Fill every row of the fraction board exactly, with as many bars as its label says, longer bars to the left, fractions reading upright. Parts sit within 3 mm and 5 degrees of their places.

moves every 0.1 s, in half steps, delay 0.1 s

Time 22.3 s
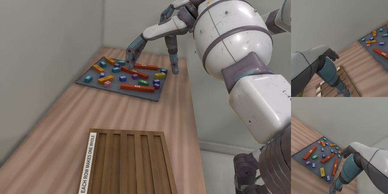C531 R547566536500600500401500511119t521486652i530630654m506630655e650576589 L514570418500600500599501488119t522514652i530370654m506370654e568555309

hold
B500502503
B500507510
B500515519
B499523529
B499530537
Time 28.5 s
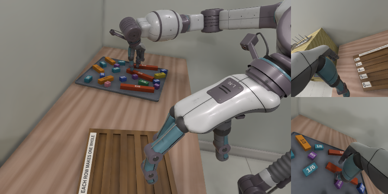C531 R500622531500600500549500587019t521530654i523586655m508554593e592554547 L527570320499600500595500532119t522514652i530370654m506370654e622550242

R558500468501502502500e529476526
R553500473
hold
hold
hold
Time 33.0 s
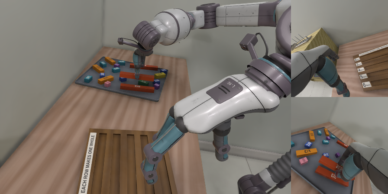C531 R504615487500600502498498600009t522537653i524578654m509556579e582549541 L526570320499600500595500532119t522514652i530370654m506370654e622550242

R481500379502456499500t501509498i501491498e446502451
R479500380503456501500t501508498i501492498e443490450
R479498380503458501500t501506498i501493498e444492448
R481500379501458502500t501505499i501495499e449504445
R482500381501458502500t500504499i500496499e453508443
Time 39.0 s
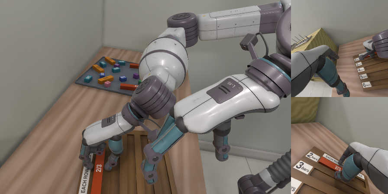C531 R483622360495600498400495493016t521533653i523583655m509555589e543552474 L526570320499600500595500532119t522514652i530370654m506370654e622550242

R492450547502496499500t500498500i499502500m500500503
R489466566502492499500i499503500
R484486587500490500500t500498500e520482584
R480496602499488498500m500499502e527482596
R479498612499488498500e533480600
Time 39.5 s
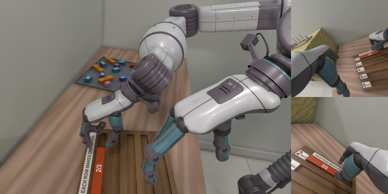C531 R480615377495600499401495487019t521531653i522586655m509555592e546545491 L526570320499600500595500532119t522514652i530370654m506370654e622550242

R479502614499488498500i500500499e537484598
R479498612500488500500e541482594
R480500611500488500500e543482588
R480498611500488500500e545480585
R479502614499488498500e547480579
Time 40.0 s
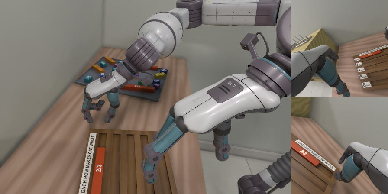C531 R474615405495600498403495476019t521531653i523586654m509554593e556541514 L526570320499600500595501532119t522514652i530370654m506370654e622550242

R479500612499488498500e546480573
R477498613499488498500e546478568
R480502611502488499500e545480562
R480500611500488500500e544480556
R480500611500488500500e544480552
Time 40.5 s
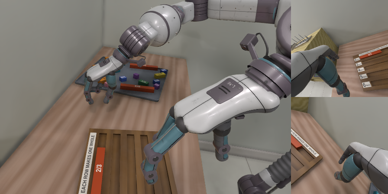C531 R469615433496600498406496466019t521531653i523586654m509554593e567536531 L526570320499600500595501532119t522514652i530370654m506370654e622550242

R479500614499488498500e542482546
R479498612501486497500e539482541
R479500612501488497500e537484537
R479500612500488500500e535488534
R480500611500488500500e530492527
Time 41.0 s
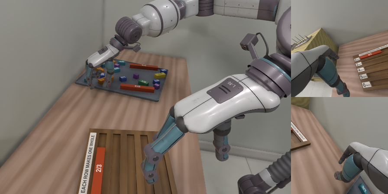C531 R464615461498600498410497456019t521531653i523586654m509554593e577532541 L526570320499600500595500532119t522514652i530370654m506370654e622550242

R480500611502488499500e528494524
R480500611501488497500e520502517
R479502612501488497500e518504513
R478500610502486499500e513508509
R480500611502486499500e510508506
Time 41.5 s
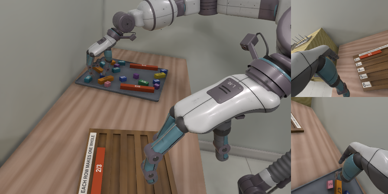C531 R459615489499600498416498446019t521531653i523586654m509554593e582532545 L526570320499600500595501532119t522514652i530370654m506370654e622550242

R481502613502488499500e504512503
R479504612502488499500e495514496
R479514609502488499500e489520488
R481522604502488499500e481522480
R483526594502490499500e477524476
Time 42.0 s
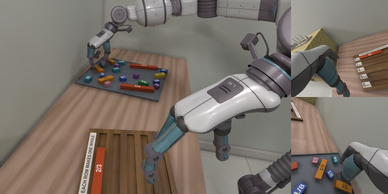C531 R454617516500600499422499438019t521531653i523586654m509554593e581536544 L526570320499600500595501532119t522514652i530370654m506370654e622550242

R485528575502490499500e472524472
R489528557e474520475
R493518535502496499500
R497510517
hold
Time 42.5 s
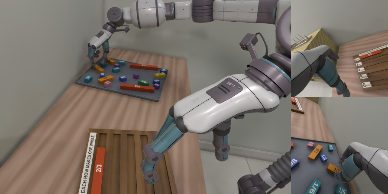C531 R451622529501600499425500434019t521531653i523586654m509554593e576541538 L526570320499600500595500532119t522514652i530370654m506370654e622550242

hold
hold
R501510502501502502500
R501518502503502501500
R501524502
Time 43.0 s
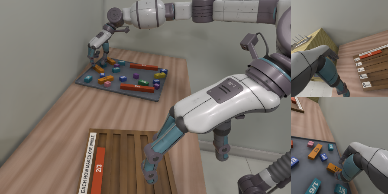C531 R452624529500600500425501434019t521531653i523586654m509554593e576541538 L526570320499600500595500532119t522514652i530370654m506370654e622550242

R500522500t500502500
R500518500t500505500i500497500
R500512500t500505500
R500506500t500505500i500496501
R500506500i500496500
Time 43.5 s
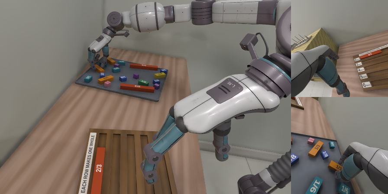C531 R451628530501600501425501434013t521536653i523583655m509554593e575543537 L526570320499600500595500532119t522514652i530370654m506370654e622550242

Rt500499500i500498500
Rt501505499i501495499m500500499
Rt501510498i501491498m500499496
Rt501514497i502488497
Rt501511497i502490497m500500496
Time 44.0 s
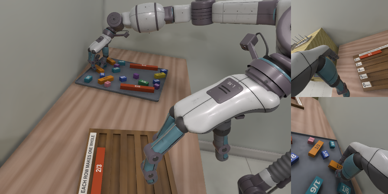C531 R451628529500600501425501434007t522539653i523579655m509553590e575543537 L526570320499600500595500532119t522514652i530370654m506370654e622550242

R500492500t500508498i501492498m500500496
R500478500t501506499i501494499m500500496
R503462492500502500500t500505499i500495499m500500496
R506450477t500504499i500495499m500500496
R509446457500506500500t500503499i500497499m500501497
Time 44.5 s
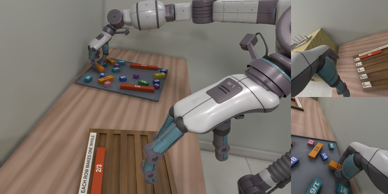C531 R452622528501600501424501435008t521539653i523580655m509554584e577540540 L526570320499600500595500532119t522514652i530370654m506370654e622550242

R513450433498508501500t501502499m500501500e527462531
R519466414498512501500i500498500m500501502
R522482397498514501500m500500504
R524496389498514501500t501505499i501495499m500500502
R523498387499514503500t500504499m500500499e509482509
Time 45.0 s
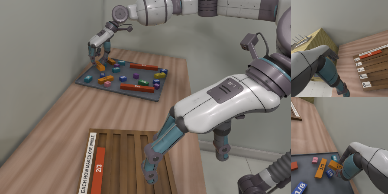C531 R456615506500600500418500443009t522538653i523580655m509554585e583533546 L526570320499600500595500532119t522514652i530370654m506370654e622550242

R523498387499514503500t500503500i500496499m500500499e502482504
R524498384496514502500i500497499e495484498
R525502386496514502500
R523500387497516504500m500500501
R523500387497516504500t500503499i500498499m500500502
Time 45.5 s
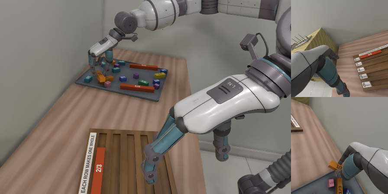C531 R462615478497600500411497454009t521538653i523580655m509555585e582530546 L526570320499600500595500532119t522514652i530370654m506370654e622550242

R525502386497514504500t500502500i500499500m500500503
R525500386497514504500e472508476
R525500386498514505500t501504499i501495499e467510470
R523498387498516505500t501503499i501496499e465514466
R525500386496516506500t500503499m500500499
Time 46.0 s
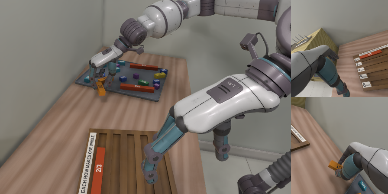C531 R469615449493600498406493465009t522538653i523580655m509554587e575533539 L526570320499600500595500532119t522514652i530370654m506370654e622550242

R525500386496516506500m499500500
R525502386498514505500
R525500386499514507500m500500501e453528443
R525502386499514507500e453528439
R527500385498514510500e452530432
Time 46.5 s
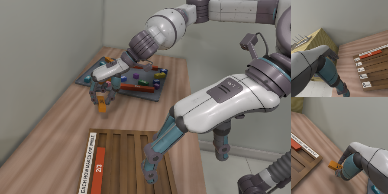C531 R475615421488599498403487478009t521538653i524580655m509554588e565541527 L526570320499600500595500532119t522514652i530370654m506370654e622551242

R527500385497516508500e453534425
R525506391497514508500i500497500e456536422
R522514401499512507500e460538422
R518524421501510506500t501503499e470536432
R513528442501508506500i500498499e479532446
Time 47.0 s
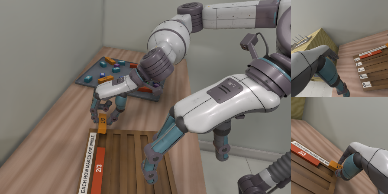C531 R480617396481598498402481489009t521538653i523580655m509554588e555550509 L526570320500600500595500532119t522514652i530370654m506370654e622551242

R507518465t501502500m500500501
R503510485
Rm500500501
R501500502t500503499i500497499
Ri500498500
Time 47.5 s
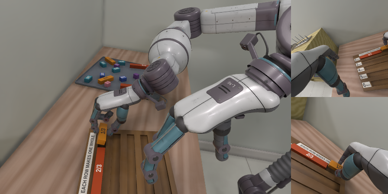C531 R481620391479598498403479491009t522538654i523580655m509554589e553552504 L526570320499600500595500532119t522514652i530370654m506370654e622550242

hold
Rt500504499i500496499
R500506500500502500500m500500499
R500514500498502501500t500502500
R502520499t500503500
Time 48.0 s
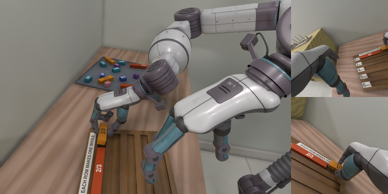C531 R481621391479598498403479492009t522538653i523580655m509554588e553553504 L526570320499600500595500532119t522514652i530370654m506370654e622550242

R500518500t500504499m500500499
R500512496m500500498
R499506494i500497500
R501506493t500503500i500498500m499500500
R501508497i500497500m500500501
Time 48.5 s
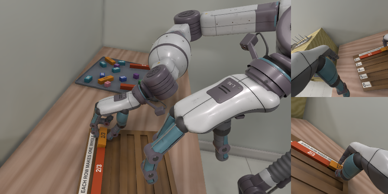C531 R481624390479598498403479492009t521538653i523580655m509555587e554555503 L526570320499600500595500532119t522514652i530370654m506370654e622550242

R502510499
R504506500t501502499m500500501
R504504500i501498499m500500502
R503502501501500497500i500498499
R498502501500500491500m500500502e494488496
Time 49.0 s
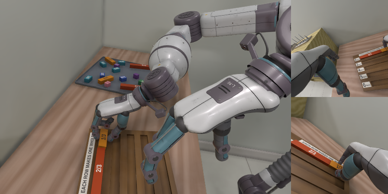C531 R482625390479598498403479492009t522539653i523581655m509554589e554556503 L526570320499600500595500532119t522514652i530370654m506370654e622550242

R494504501501500484500t500501500
R491504500503500479500i500499500
R491504500502500477500t499500500i501500500m500500499
R493504499502500481500t500499500i500501500
R496502500t500499500
